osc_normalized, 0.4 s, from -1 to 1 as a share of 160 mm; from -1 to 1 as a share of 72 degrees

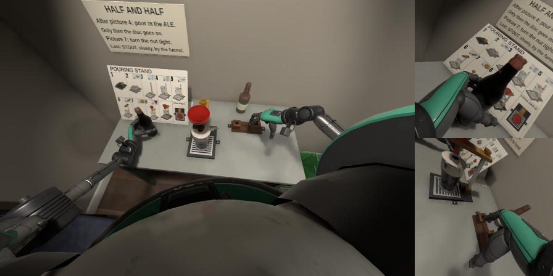R 351 -348 153, -1 1 -100, 87 50 -1, 96, tips 15 -11 123, 23 102 125, 7 104 125, -10 41 66, -22 39 59. L 564 189 86, 50 -83 -25, -86 -50 -5, 88, tips 15 5 125, 21 -98 126, 4 -99 126, -12 -99 122, -28 -102 103. Base. Head -14 60. Camera 67 -16 704, 47 -12 -87, -24 -97 0

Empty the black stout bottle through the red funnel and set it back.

[0.000, 0.000, 0.000, 0.000, 0.000, 0.000, -1.00, 0.000, 0.000, 0.000, 0.000, 0.000, 0.000, 0.000, 0.000, 0.000, 0.000, 0.000, 0.000, 0.000, 0.000, 0.000, -0.004, 0.008, 0.004, 0.000, 0.000, 0.000, -0.83, 0.000, 0.000, 0.000, 0.000, 0.000, 0.000, 0.000, 0.000, 0.000, 0.000, 0.000, 0.000, 0.001, 0.021, 0.016, 0.000, 0.000, 0.000, 0.000, 0.000]
